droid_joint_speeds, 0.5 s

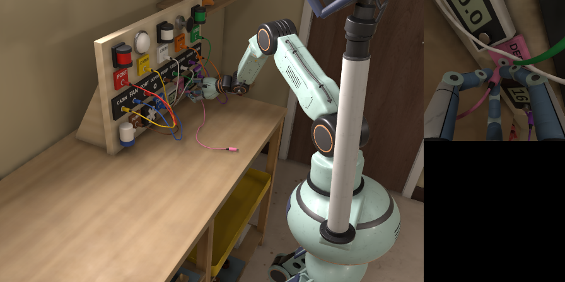R joints 38 52 88 122 47 -85, 646 -342 68, 91 4 -40, 23 -86 45, 9, tips 0 -10 144, 14 8 146, -10 6 143. Torso joints 283. Base. Camera -104 1043 877, 34 -76 -56, -90 -44 4

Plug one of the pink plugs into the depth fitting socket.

[-0.04, 0.03, -0.11, -0.04, -0.08, 0.09, 0.91, 0.000, -0.009, 0.007, 0.010, 0.006, 0.014, -0.009, 0.005, 0.014, 0.000, 0.000, 0.000, 0.000]
